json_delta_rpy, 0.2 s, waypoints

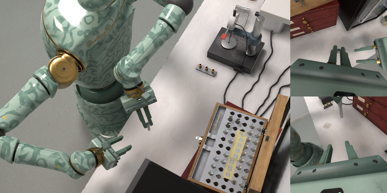R 394 -319 117, 27 77 -57, 94 -33 0, 40. L 451 -233 196, 49 -38 -78, -60 -80 0, 11. Camera 771 -576 1301, -30 34 -89, 86 50 -10

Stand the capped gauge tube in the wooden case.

{"right": {"position": {"x": -1.6, "y": -4.4, "z": 3.5}, "rotation": {"roll": 0.0, "pitch": 0.1, "yaw": 0.1}}, "left": {"position": {"x": 37.1, "y": 26.4, "z": 27.4}, "rotation": {"roll": 0.0, "pitch": 0.0, "yaw": 9.0}, "grip": 0.00}}
